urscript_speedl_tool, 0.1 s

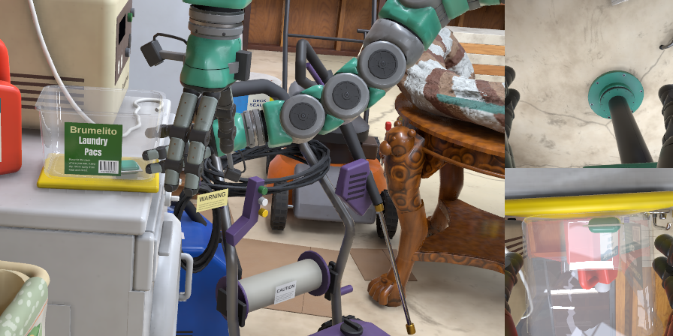R -120 435 1254, -96 24 -10, 11 0 -99, 122, tips 0 -71 145, 12 67 146, -12 69 147. L -25 324 901, 0 100 0, 30 0 95, 126, tips 0 75 145, 12 -74 147, -12 -74 147. Camera 1379, 3 34 94, 100 -9 0

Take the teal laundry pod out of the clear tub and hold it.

speedl(in_tool([0.000, 0.000, 0.000, 0.00, 0.00, 0.00]), a=5) # right
rq_move(44) # right
set_thumb([0.000, 0.045, -0.001]) # right
set_index([0.000, -0.064, 0.008]) # right
set_middle([0.000, -0.055, 0.001]) # right
speedl(in_tool([0.000, 0.000, 0.000, 0.00, 0.00, 0.00]), a=5) # left
rq_move(0) # left
set_thumb([0.000, 0.000, 0.000]) # left
set_index([0.000, 0.000, 0.000]) # left
set_middle([0.000, 0.000, 0.000]) # left
